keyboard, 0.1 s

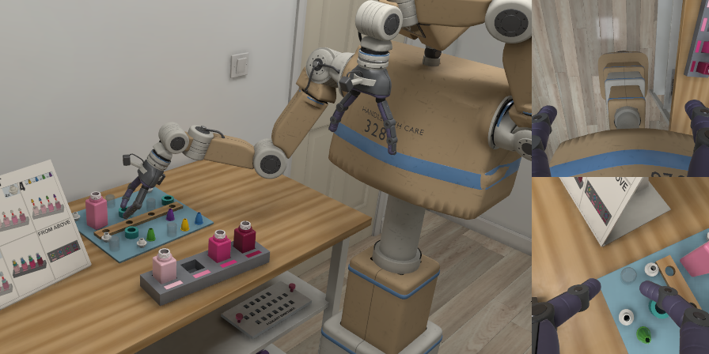R -320 829 1460, -52 84 -17, -31 0 95, 39, tips 0 -28 146, 0 28 147. L 229 464 1173, 0 100 0, -72 0 70, 126, tips 0 75 146, 0 -74 147. Base. Camera 973, 3 44 90, 100 -7 0

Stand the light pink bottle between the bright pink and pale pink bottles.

R> a15 w18
